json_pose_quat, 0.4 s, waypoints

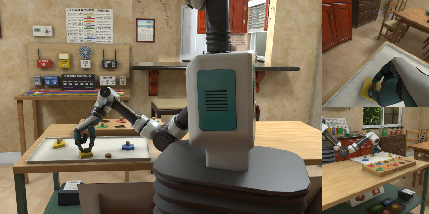R 550 -178 33, -24 29 -93, 77 63 0, 3, tips 15 34 124, 16 60 125, 7 44 73, -10 40 64, -21 40 58. Base. Camera -95 854 461, 30 -93 -21, -95 -31 2
{"arm": {"position": [0.550, -0.178, 0.033], "rotation": [0.173, -0.420, -0.887, -0.081], "gripper": 0.003, "thumb": [0.015, 0.034, 0.124], "index": [0.016, 0.060, 0.125], "middle": [0.007, 0.044, 0.073], "ring": [-0.010, 0.040, 0.064], "little": [-0.021, 0.040, 0.058]}, "base": [0.000, 0.000, 0.000]}

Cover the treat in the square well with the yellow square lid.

{"arm": {"position": [0.550, -0.194, 0.080], "rotation": [0.171, -0.453, -0.871, -0.088], "gripper": 0.000, "thumb": [0.016, 0.048, 0.120], "index": [0.018, 0.047, 0.121], "middle": [0.007, 0.044, 0.069], "ring": [-0.010, 0.040, 0.060], "little": [-0.021, 0.040, 0.055]}}
